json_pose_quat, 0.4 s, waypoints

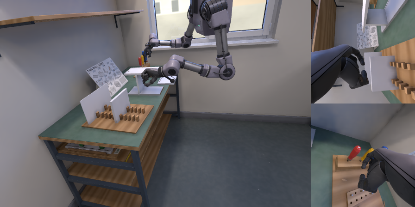R 471 -570 1004, 0 1 -100, 59 -81 -1, 7, tips 15 31 108, 22 62 110, 5 43 74, -11 40 66, -27 37 60. L 479 246 1025, 80 20 -57, -38 90 -21, 6, tips 16 -31 108, 22 -62 110, 5 -43 74, -11 -40 66, -27 -38 59. Base. Camera 372 1259 1417, 4 -88 -47, -99 1 -11
{"right": {"position": [0.471, -0.570, 1.004], "rotation": [0.003, -0.951, -0.308, -0.001], "gripper": 0.007, "thumb": [0.015, 0.031, 0.108], "index": [0.022, 0.062, 0.110], "middle": [0.005, 0.043, 0.074], "ring": [-0.011, 0.040, 0.066], "little": [-0.027, 0.037, 0.060]}, "left": {"position": [0.479, 0.246, 1.025], "rotation": [0.463, -0.223, 0.858, -0.003], "gripper": 0.006, "thumb": [0.016, -0.031, 0.108], "index": [0.022, -0.062, 0.110], "middle": [0.005, -0.043, 0.074], "ring": [-0.011, -0.040, 0.066], "little": [-0.027, -0.038, 0.059]}, "base": [0.000, 0.000, 0.000]}

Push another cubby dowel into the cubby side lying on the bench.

{"right": {"position": [0.471, -0.574, 0.864], "rotation": [0.001, -0.951, -0.308, -0.001], "thumb": [0.015, 0.030, 0.108], "little": [-0.027, 0.037, 0.059]}, "left": {"position": [0.480, 0.245, 1.026], "gripper": 0.007}}
